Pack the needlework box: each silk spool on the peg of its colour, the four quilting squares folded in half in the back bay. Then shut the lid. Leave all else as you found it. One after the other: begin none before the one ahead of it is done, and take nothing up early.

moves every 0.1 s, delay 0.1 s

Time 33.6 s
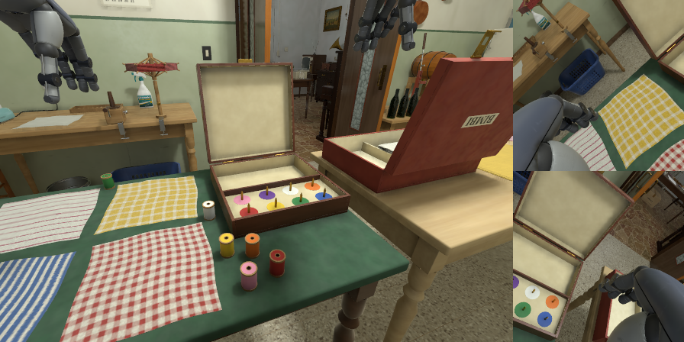C527 R550494359500600500481500598096t515488623i521606624m504606625r487607622l472604602e587507296 L430510342500600500519500402096t515512623i521394624m504394625r487393622l472396602e395506263 E489527

hold
E510505
E535518
E568536
E595550
E606555
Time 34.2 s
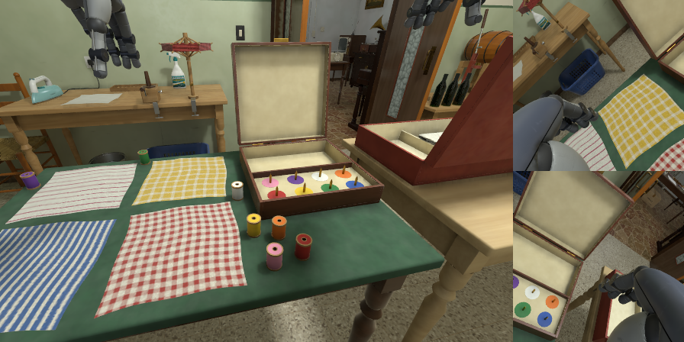C534 R579492344500600500504500600096t515488623i521606624m504606625r487607622l472604602e601504274 L458507355500600500496500400096t515512623i521394624m504394625r487393622l472396602e407503287 E502534

E595549
E566534
hold
hold
hold
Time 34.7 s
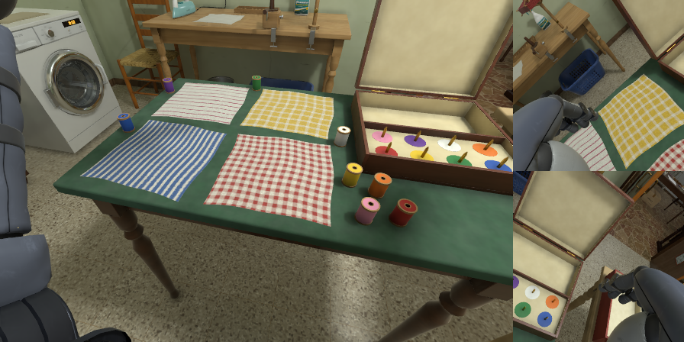C544 R614488312500600500537500593096t515488623i521606624m504606625r487607622l472604602e611500239 L504503363500600500463500407096t515512623i521394624m504394625r487393622l472396602e432499316 E522544

hold
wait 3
E488505
E462516
E430530
E404540
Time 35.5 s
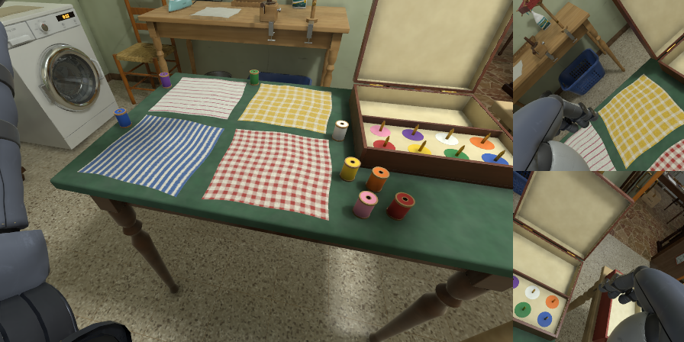C547 R607487322500600500529500596096t515488623i521606624m504606625r487607622l472604602e610499249 L493502363500600500471500404096t515512623i521394624m504394625r487393622l472396602e426499311 E517546

E394544
E405539
E434527
hold
hold
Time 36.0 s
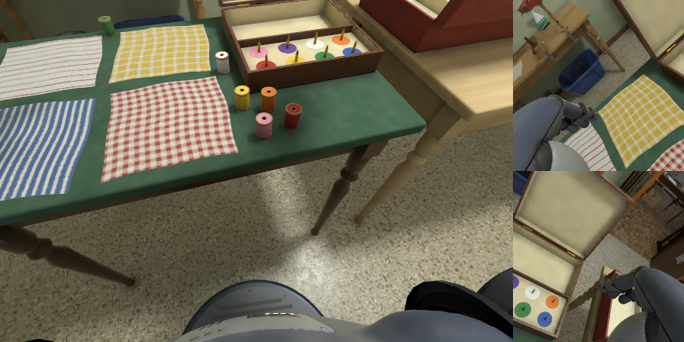C558 R552483365500600500482500598096t515488623i521606624m504606625r487607622l472604602e589496301 L432498349500600500518500402096t515512623i521394624m504394625r487393622l472396602e396495272 E490557

hold
hold
hold
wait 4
Re506499501 Le496497499
R500501500e509497501 L500501500e494494499
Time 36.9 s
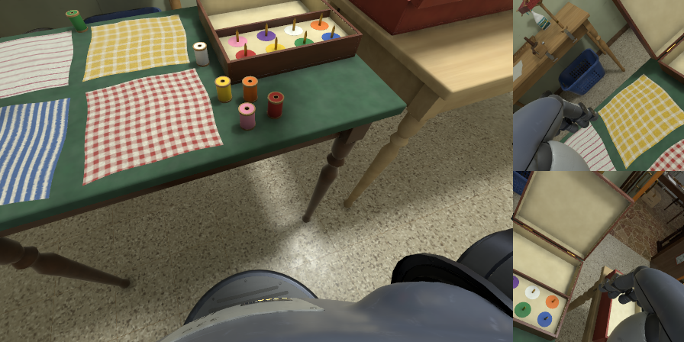C558 R549483366500600500479500598096t515488623i521606624m504606625r487607622l472604602e587495304 L429498347500600500521500402096t515512623i521394624m504394625r487393622l472396602e394494269 E488558

Re511497501 Le493494499
Re510497502 Le492494499
Re511495502 Le492491499
Re512494501 Le491490499
Re513493500 Le491490498
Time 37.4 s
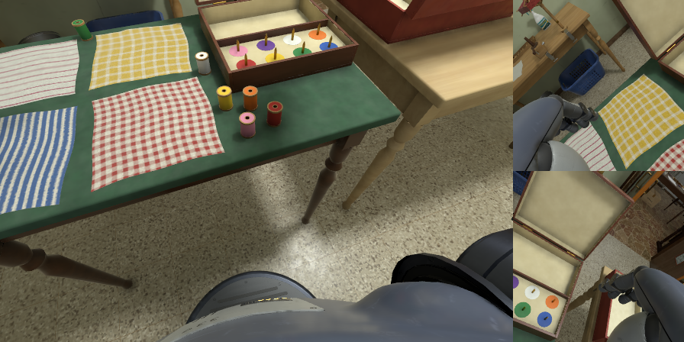C558 R548491366500600500479500598096t515488623i521606624m504606625r487607622l472604602e593500305 L429506347500600500521500402096t515512623i521394624m504394625r487393622l472396602e390498268 E488558

Re512493500 Le491489498
Re512493501 Le491489499
Re512492500 Le491488499
Re511491499 Le492488499
Re510492499 Le492489499
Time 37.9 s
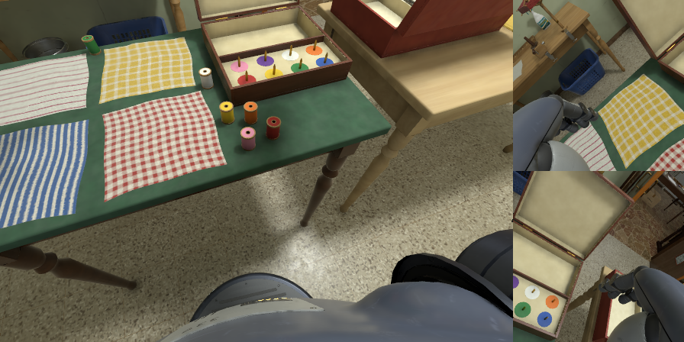C558 R549502366500600500479500598096t515488623i521606624m504606625r487607622l472604602e600507305 L429517347500600500521500402096t515512623i521394624m504394625r487393622l472396602e386502267 E488558

Re510492499 Le493489499
Re509491499 Le493488499
Re509491499 Le493488499
Re509491499 Le494488499
R500499500e507492498 Le495489499
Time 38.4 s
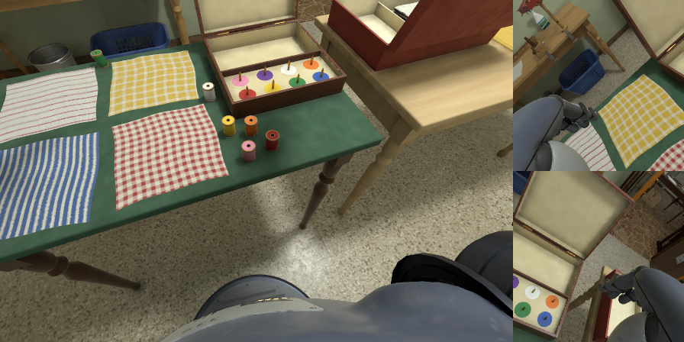C558 R549513366500600500479500598096t515488623i521606624m504606625r487607622l472604602e605513304 L429529347500600500521500402096t515512623i521394624m504394625r487393622l472396602e382507267 E488558

Re506493499 L500499500e496491499
Re505494499 L500499500e497493500
Le498495500
hold
Re501498499 Le499497499
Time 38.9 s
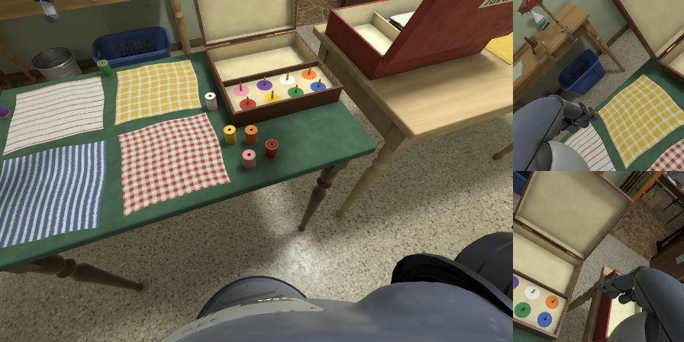C558 R548520366500600500479500598096t515488623i521606624m504606625r487607622l472604602e607517304 L429535347500600500521500402096t515512623i521394624m504394625r487393622l472396602e380510267 E488558

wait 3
R500499500
hold
hold
Ri501500500r500495501
Rm501500500r500472499l501485506
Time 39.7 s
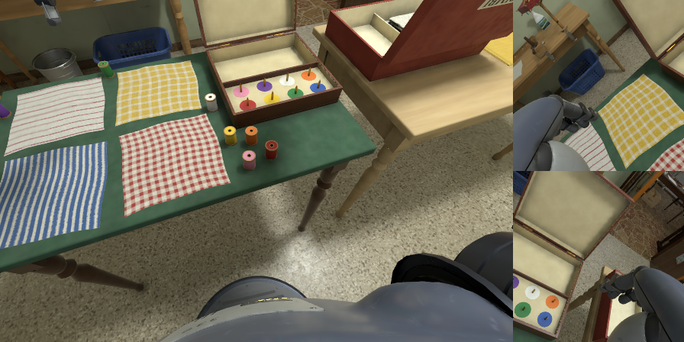C558 R549520366500600500479500598096t515488623i521606624m504606625r487606622l472604602e607517303 L429536347500600500521500402096t515512623i521394624m504394625r487393622l472396602e380510266 E488558

Ri502500500m502500500r501441477l505454502
Rr502443452l507438477
Rr504469449l505456453
Rl502485461
Rl501500480
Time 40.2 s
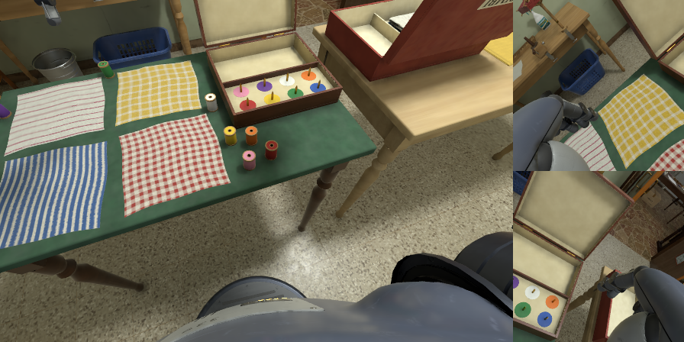C558 R549520366500600500479500598096t515488623i523605624m506606625r490540572l478538571e607517303 L429536347500600500521500402096t515512623i521394624m504394625r487393622l472396602e380510266 E488558

hold
R499501499t500506501i500490501m500493500l501500497
R495506497t500512501i500485501m500488500
R490513493t500512501i500487500m500488500r500501499
R483522489500499500500t500513500i501489500m500488500
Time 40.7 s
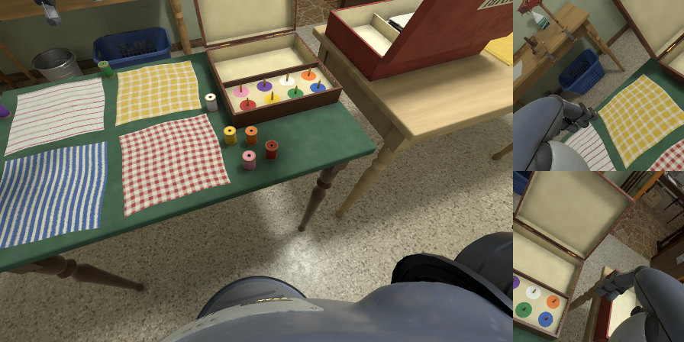C558 R547522366500600500479500598083t515497624i523593625m506597625r490540567l479539560e608519303 L429536347500600500521500402096t515512623i521394624m504394625r487393622l472396602e380510266 E488558

R477529486t500512500i501489500m500488500
R474533484500499500500t500511500i500495500m501489500
R473534483500498500500t500505500i500496500m501495500
R473535482t500499500i500499500m501500500
R473535482t500505500i500495500m500497500l500500499
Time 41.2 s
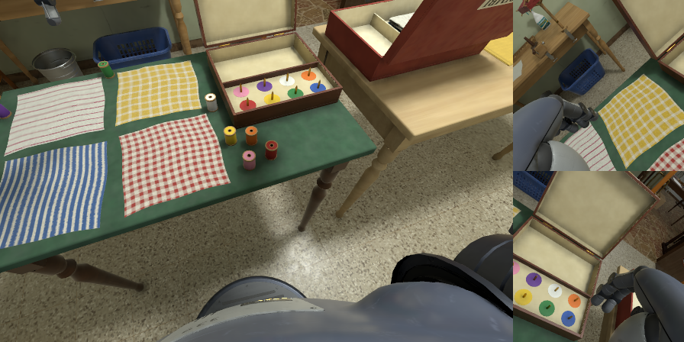C558 R534539357500600500477500597056t515511624i524582625m507582625r490540566l479539560e608523305 L429536347500600500521500402096t515512623i521394624m504394625r487393622l472396602e380510266 E488558

R473534483500499500500t500501500i500499500m500498500l500499500
R473535483499498500500t500506500i500497500m499496500l500500499e492504509
R472535483t499500500i500501500m499500500l500500501e489503511
R473534483500499501500t500499500e487504512
R472534482t500498500m500501500e485505514
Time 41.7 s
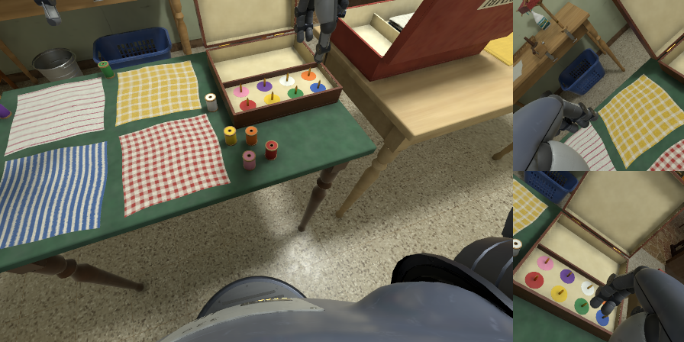C558 R519558348500600500475500597050t515515624i524579625m506580625r490540566l479539560e603526311 L429536347500600500521500402096t515512623i521394624m504394625r487393622l472396602e380510266 E488558

R473535482500498500500i500501500e482507516
R473535483e479507517
R473535483500499500500e475508518
R472535483500499500500e473510519
R474534484e472509517
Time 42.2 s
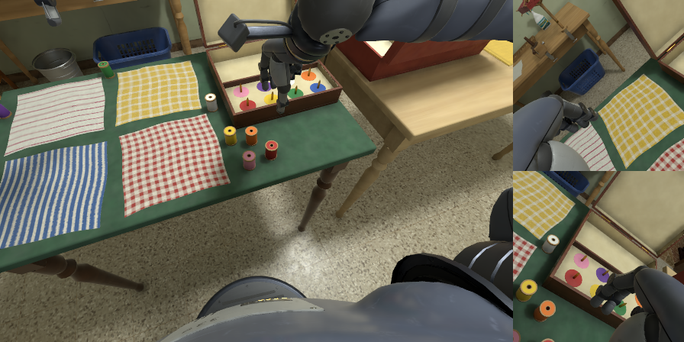C558 R504578338500600500473500596052t515513624i524580625m506580625r490541566l478539560e590530320 L429536347500600500521500402096t515512623i521394624m504394625r487393622l472396602e380510266 E488558

R477533485500499500500e473511515
R481531488
R488529492500499501500
R495527496
R499524499
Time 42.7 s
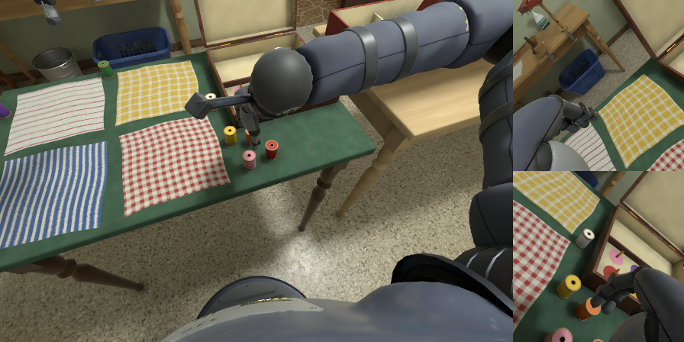C558 R494595332500600500471500596052t515513624i524580625m506580625r490541566l478539560e580538326 L429536347500600500521500402096t515512623i521394624m504394625r487393622l472396602e381510266 E488558

R500520500
R500514500
R500507500
R500503500
hold
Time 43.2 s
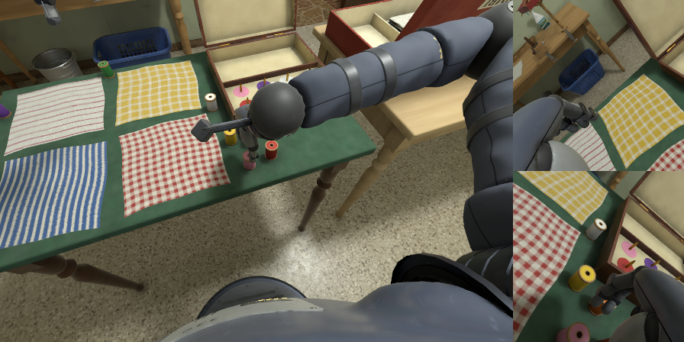C558 R494603332500600500471500596052t515513624i524580625m506580625r490541566l478539560e580542327 L429536347500600500521500402096t515512623i521394624m504394625r487393622l472396602e381510266 E488558

hold
R501502500
R500504500
R500508500
R500511500
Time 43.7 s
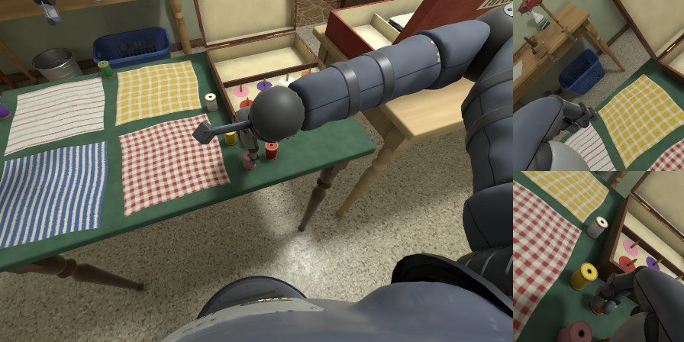C558 R494605332500600500471500596052t515513624i524580625m506580625r490541566l478539560e579543327 L429536347500600500521500402096t515512623i521394624m504394625r487393622l472396602e380510266 E488558

R500513500
R500513500
R500513499
R500512499
R500509500
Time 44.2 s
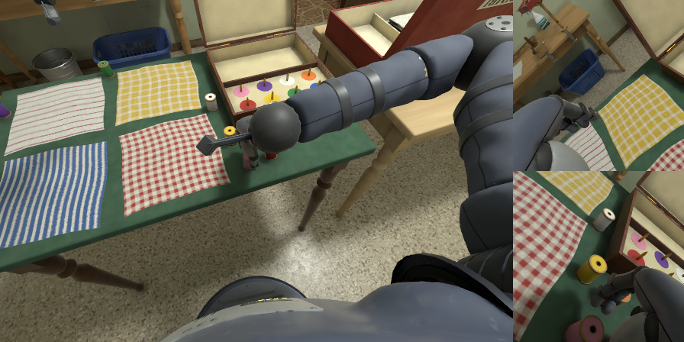C558 R494612332500600500471500596052t515513624i524580625m506580625r490541566l478539560e579547327 L429536347500600500521500402096t515512623i521394624m504394625r487393622l472396602e380510266 E488558

R500506500
hold
hold
hold
Rt500509500i500492500m500491500
Rt500512500i500488500m500488500
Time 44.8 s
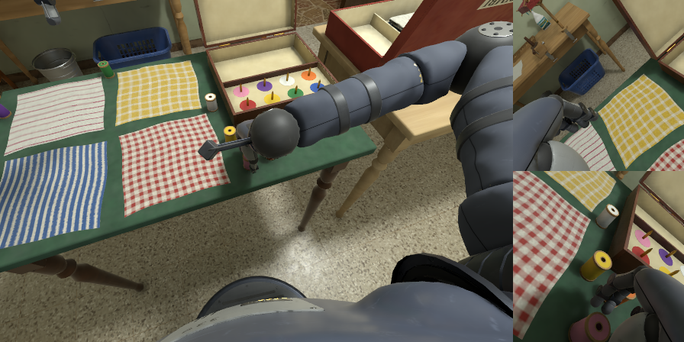C558 R494613332500600500471500596052t515514624i524580625m506580625r490541566l478539560e579548327 L429536347500600500521500402096t515512623i521394624m504394625r487393622l472396602e380510266 E488558

Rt500512500i500488500m500488500
Rt500510500i500494500m500494500
Rt500503500i500494500m500494500
Ri500498499m500498499l500500499
Rt501506498i499496499m500496498r500500499l500500498
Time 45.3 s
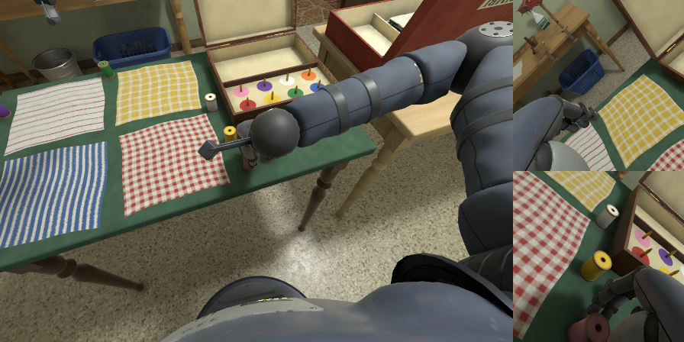C558 R494613332500600500471500596026t515526625i524566626m506567626r490541566l478539560e579548327 L429536347500600500521500402096t515512623i521394624m504394625r487393622l472396602e380510266 E488558

Rt501513496i499496498m500495497r500500497l501500497
Rt501515496i499495499m500494498
Ri499493499m500493498r500500497l501501497
Rr500500497
Ri499493498r500500497l501500498
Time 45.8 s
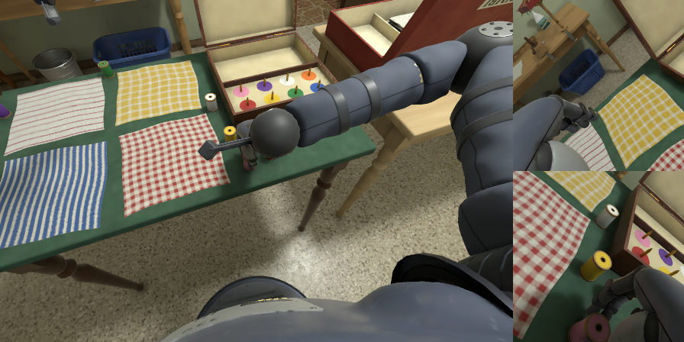C558 R494613332500600500471500596024t515527624i524565626m506566625r490540562l479540556e579548327 L429536347500600500521500402096t515512623i521394624m504394625r487393622l472396602e380510266 E488558

Rr500500497l500500498
R500498500
R500493500r500501497l500500498
R500486500
R500478500l500501498
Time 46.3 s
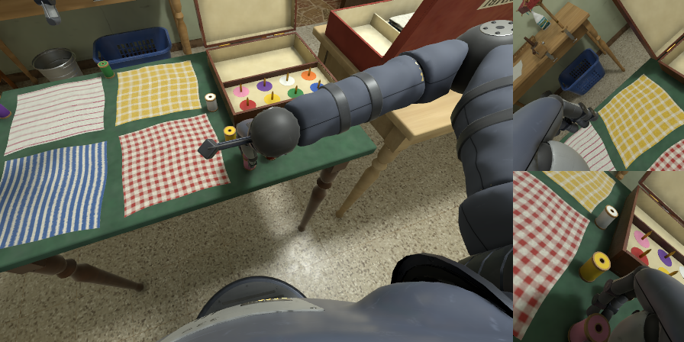C558 R494611332500600500471500596024t515527624i524565625m506566625r490541558l479540553e579546327 L429536347500600500521500402096t515512623i521394624m504394625r487393622l472396602e380510266 E488558

R500473502r499501499
R500471507
R498472516
R497474526r500501499l500501499
R496478534
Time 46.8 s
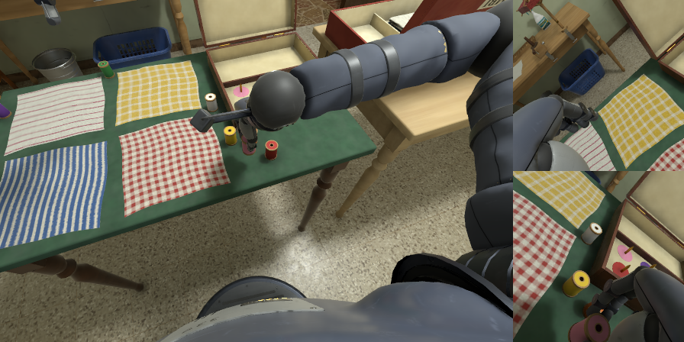C558 R493597337500600500471500596024t515527624i524565625m506566625r490542557l478541551e581538326 L429535347500600500521500402096t515512623i521394624m504394625r487393622l472396602e380510266 E488558

R495483539
R495489543
R495494545e493497502
R495498546
R494500547
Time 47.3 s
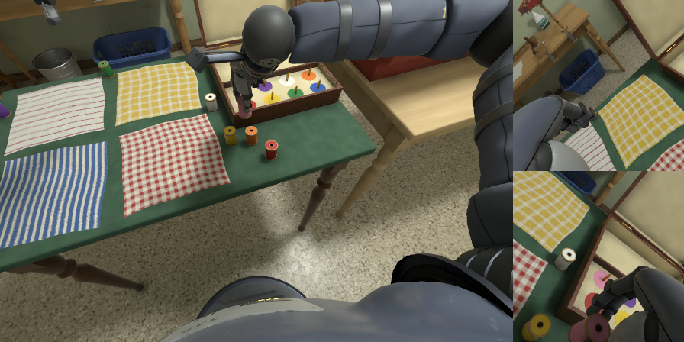C558 R491590360500600499471500596024t515527624i524565625m506566625r490543556l478542551e578536327 L429536347500600500521500402096t515512623i521394624m504394625r487393622l472396602e380510266 E488558

R494501547
R495500548
R495501545
R495503539
R496506529
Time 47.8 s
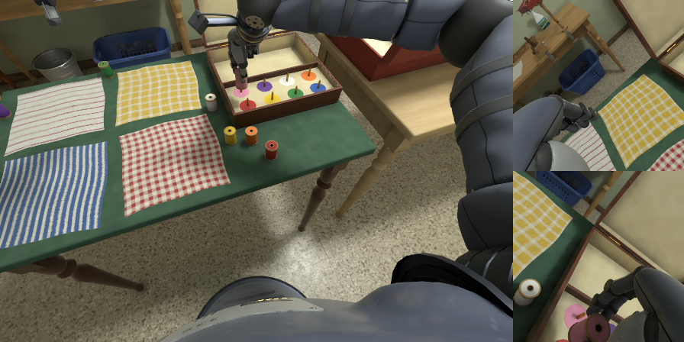C558 R488591385500600499471501596024t515527624i524565625m506566625r490543556l478542551e569539330 L429536347500600500521500402096t515512623i521394624m504394625r487393622l472396602e380510266 E488558

R498508517501500500500
R499509507
R499508502
R500505500
hold
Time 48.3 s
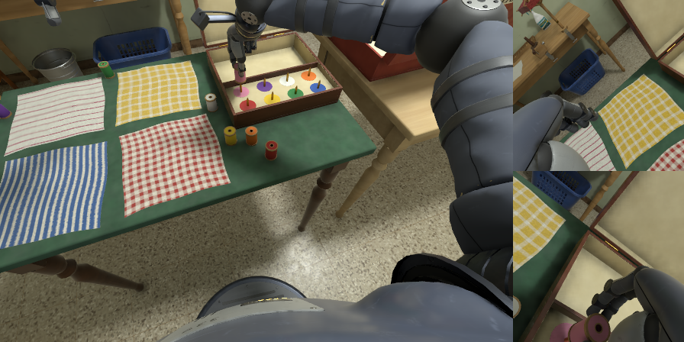C558 R487595392500600500471500596024t515527624i524565625m506566625r490543556l478542551e566541330 L429536347500600500521500402096t515512623i521394624m504394625r487393622l472396602e380510266 E488558

hold
hold
R500500500
R500502500
R500505500
R500507500
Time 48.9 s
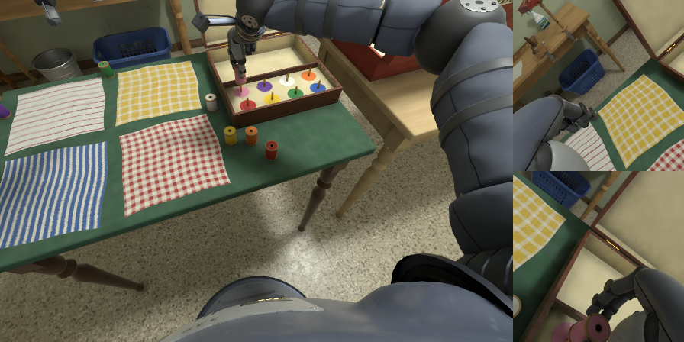C558 R487596392500600500471500596024t515527624i524565625m506566625r490543556l478542551e566542330 L429536347500600500521500402096t515512623i521394624m504394625r487393622l472396602e380510266 E488558

R500507500
R500508500t499513496
R500509500
R500509499
R500509499
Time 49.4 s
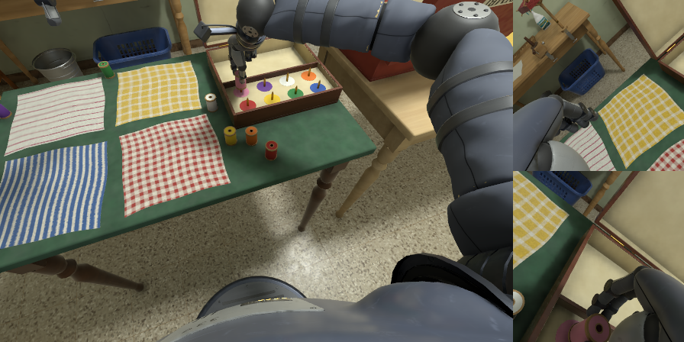C558 R487601392500600500471500596024t514527624i524565625m506566625r490543556l478542551e566544331 L429536347500600500521500402096t515512623i521394624m504394625r487393622l472396602e380510266 E488558

R500509500
R500508500t502513497i499495499m500492497
R500505500
R500502500
hold
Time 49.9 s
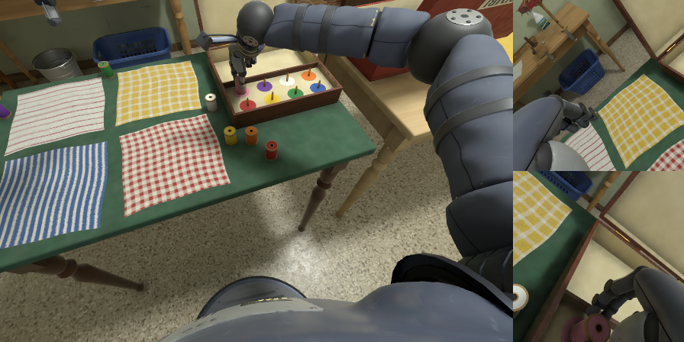C558 R487604392500600500471500596024t515527624i524565625m506566625r490543556l478542551e566546331 L429536347500600500521500402096t515512623i521394624m504394625r487393622l472396602e380510266 E488558

hold
Rt500510498i500495499m500494498
Rt500503499i500498499m500498499
Rt500499500i500501500m500501500
Rt500498500i499503500m500502500
Rt500497500i500504500m500503500
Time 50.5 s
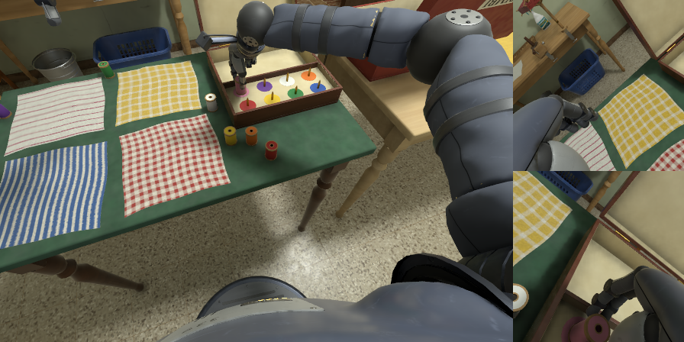C558 R487604392500600500471500596027t515525624i524566625m506567625r490543556l478542551e566546331 L429536347500600500521500402096t515512623i521394624m504394625r487393622l472396602e380510266 E488558

Rt500496500i500504500m500504500
Rt500494500i500507500m500507500r500500503l500499504
Ri500506500r500499504l500499503
Rr500498507l501498505
Rr500499504l500500503
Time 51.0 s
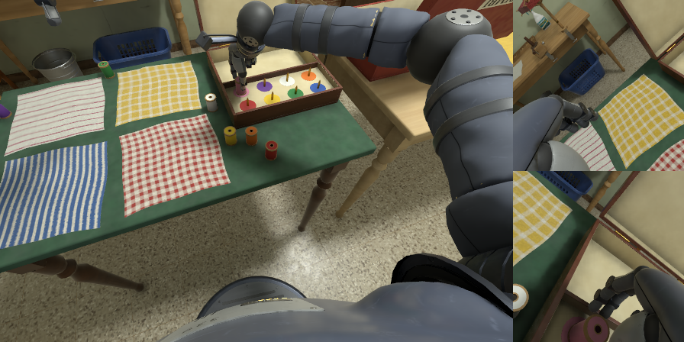C558 R487604392500600500471500596041t514519624i524575625m506575625r490542559l478541554e566546331 L429536347500600500521500402096t515512623i521394624m504394625r487393622l472396602e380510266 E488558

Rr500501503l500501503
Rr500500502l500500502
Rr500500502
hold
Rr500499501l501500501
Rr500499501
R500497500r500499501
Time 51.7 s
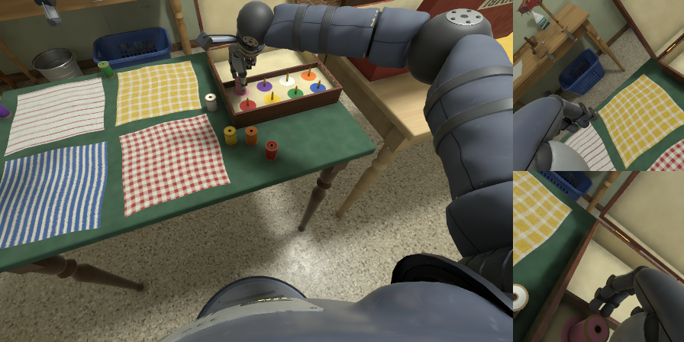C558 R487604392500600500471500596042t514518624i524575625m506575625r490541565l478540558e566546331 L429536347500600500521500402096t515512623i521394624m504394625r487393622l472396602e380510266 E488558

R500494499l500499501
R500489499
R498485499
R493482497
R486482495500499500500
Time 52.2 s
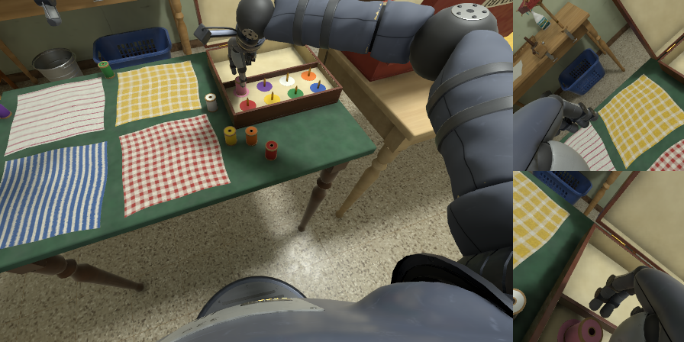C558 R486599391500600500471500596042t514518624i524575625m506575625r490540566l478539559e565543331 L429536347500600500521500402096t515512623i521394624m504394625r487393622l472396602e380510266 E488558

R477487492500498500500
R470494489500498499500
R467502487500498500500
R468508488500497500500
R476516491
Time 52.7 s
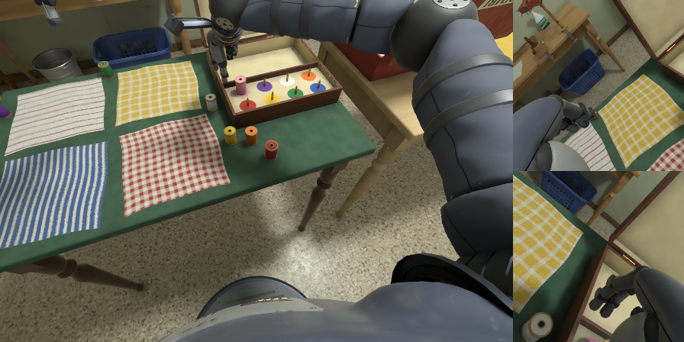C558 R472595386500600500468500595042t514518624i524575625m506575625r490540566l478539559e554542332 L429536347500600500521500402096t515512623i521394624m504394625r487393622l472396602e381510266 E488558

R484520494500499500500
R492522497
R496521498
R499520499
R499517500
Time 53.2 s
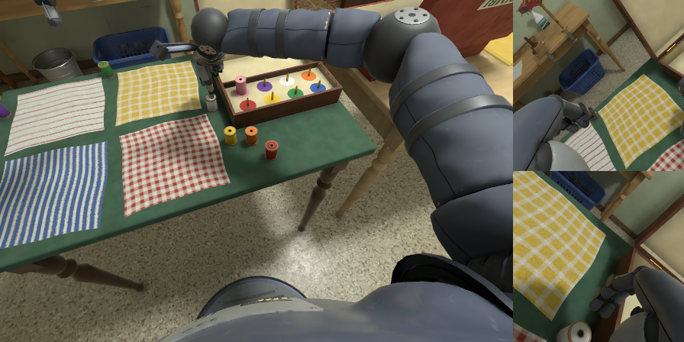C558 R465606383500600500466500594042t514518624i524575625m506575625r490540566l478539559e549547332 L429536347500600500521500402096t515512623i521394624m504394625r487393622l472396602e380510266 E488558

R500515500
R501513500
R500510500
R500506500
R500503499
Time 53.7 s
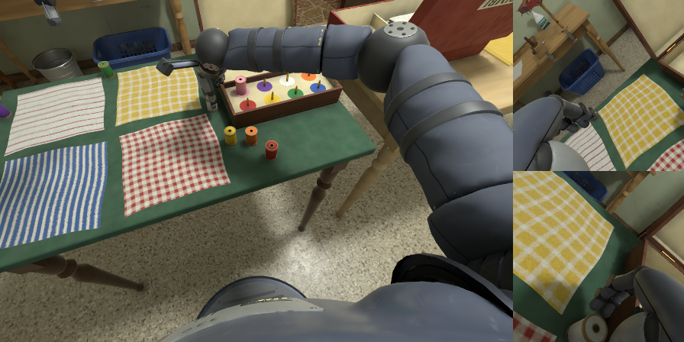C558 R465613384500600500466500594042t514518624i524575625m506575625r490540566l478539559e548551331 L429536347500600500521500402096t515512623i521394624m504394625r487393622l472396602e380510266 E488558

hold
hold
hold
Rt501508500i500492500m500491500
Rt501512500i500488500m500488500
Rt500502500i500499500m500499500
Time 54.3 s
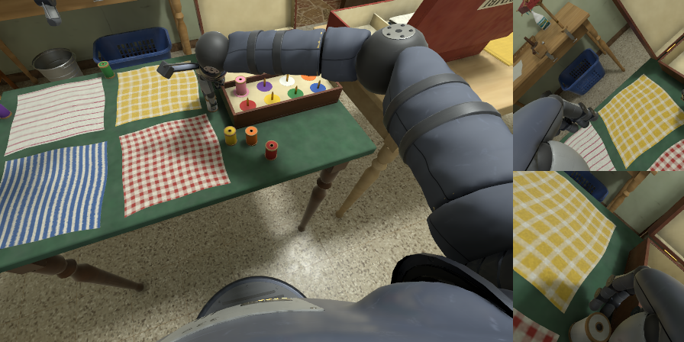C558 R465614383500600500466500594033t515523624i524571625m506570626r490540566l478539559e548551332 L429536347500600500521500402096t515512623i521394624m504394625r487393622l472396602e380510266 E488558

Rt500506499i499498499m500498499r500500499l501500499
Rt501512497i499496498m500495497r500500497l501500497
Rt501515497i499492499m499492498
Rt501512497r500500497l501500497
Ri499493499r500500497
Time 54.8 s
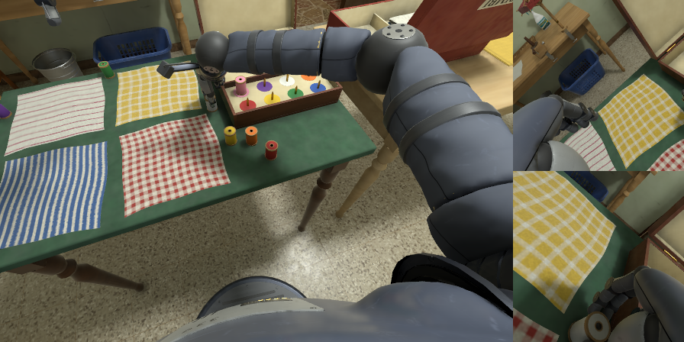C558 R465614383500600500466500594024t515528624i523568625m506567625r490540563l479539557e548551332 L429536347500600500521500402096t515512623i521394624m504394625r487393622l472396602e380510266 E488558

Rt501512497m500494498r500500497l500500498
Rr500500497l500500498
Rt500512497r500500497l500500498
hold
Rr500501498l500501498
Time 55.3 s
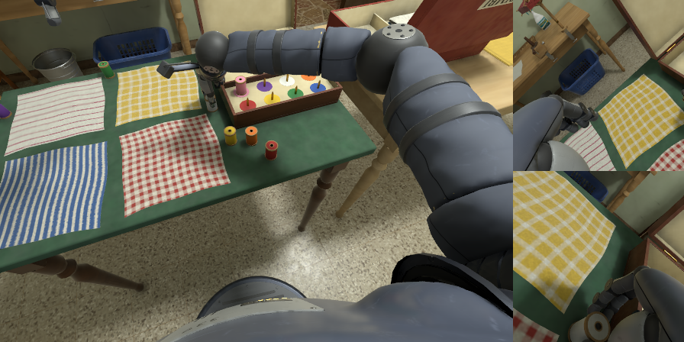C558 R465614383500600500466500594024t515528624i523567625m506567625r490539559l479539553e548551332 L429536347500600500521500402096t515512623i521394624m504394625r487393622l472396602e380510266 E488558

R500497500
R500493500
R500485500r499501499l500501499
R500478500
R500472500
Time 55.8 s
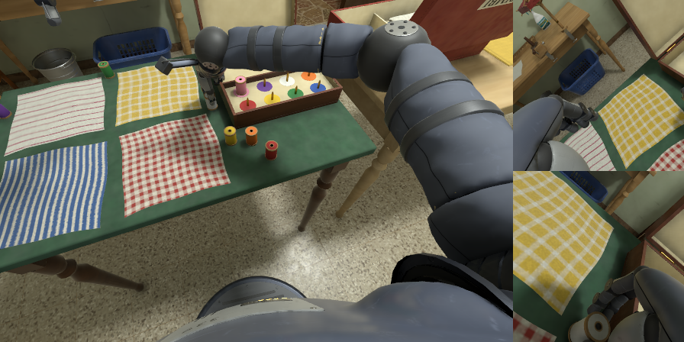C558 R465609383500600500466500594024t515528624i523567625m506567625r490541557l478541551e549548332 L429536347500600500521500402096t515512623i521394624m504394625r487393622l472396602e380510266 E488558

R501470500r500502499l500501500
R504470502
R510471504
R519475506
R528482509500501500500
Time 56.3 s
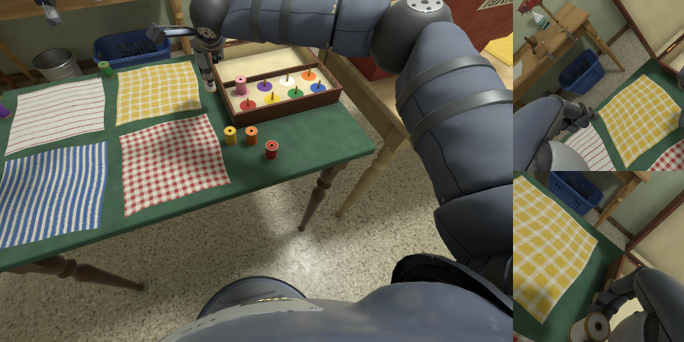C558 R468593385500600500466500594024t515528624i523567625m506567625r490543556l478542551e553540331 L429536347500600500521500402096t515512623i521394624m504394625r487393622l472396602e381510266 E488558

R536489513500503500500
R541495515500503500500
R543499516500503500500
R543500515500503500500
R544500515499504500500
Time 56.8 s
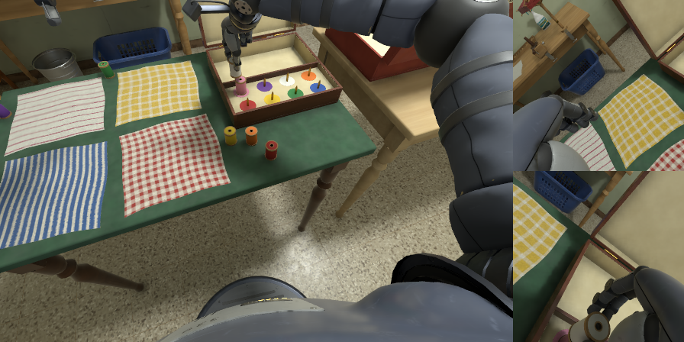C558 R489589392500600500471500596024t515528624i523567625m506567625r490543556l478542551e569539330 L429536347500600500521500402096t515512623i521394624m504394625r487393622l472396602e380510266 E488558

R544500515499504500500
R543500515500504500500
R542500515500504500500
R539501514500503500500
R533503512500502499500
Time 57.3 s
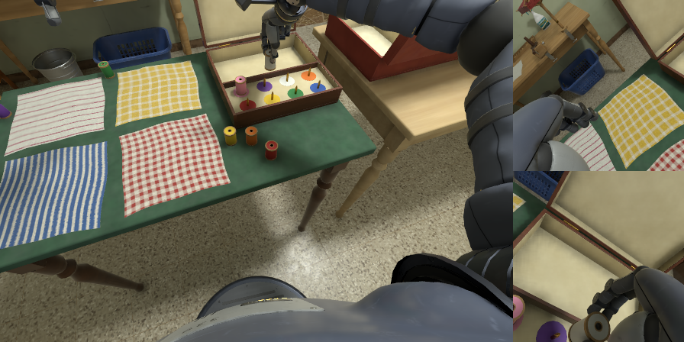C558 R512589400500600499478500597024t515528624i523567625m506567625r490543556l478542551e582540326 L429536347500600500521500402096t515512623i521394624m504394625r487393622l472396602e380510266 E488558

R524506509
R515509505501501500500
R508510502
R503510501500500500500
R500509500
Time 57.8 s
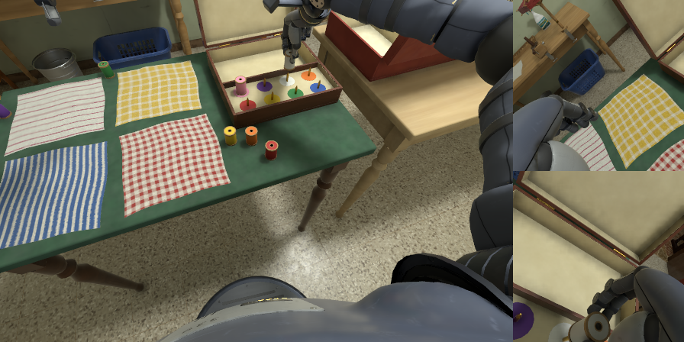C558 R522594404500600500479500598024t515528624i523567625m506567625r490543556l478542551e586543324 L429536347500600500521500402096t515512623i521394624m504394625r487393622l472396602e380510266 E488558

R499509500
R499508500
R500507500
R500508499
R500509499
